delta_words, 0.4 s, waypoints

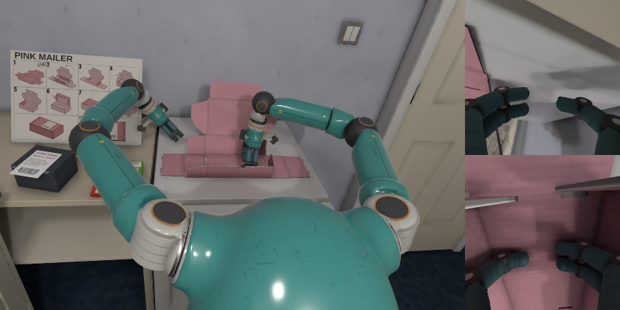R 111 624 881, -12 99 -5, 11 -4 -99, 33, tips 0 -25 129, 12 24 130, -12 25 131. L -141 596 1000, 58 78 25, -46 5 89, 33, tips 0 26 129, 12 -24 130, -12 -24 131. Base. Camera 627, 6 55 83, 99 -11 0

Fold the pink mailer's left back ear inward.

R right 1 down 9 near 1 tipnear 1 open 1t500500502i500501502m500500501 L right 8 down 13 away 14 tipaway 0t500499500i500500500m500500500 B500500500
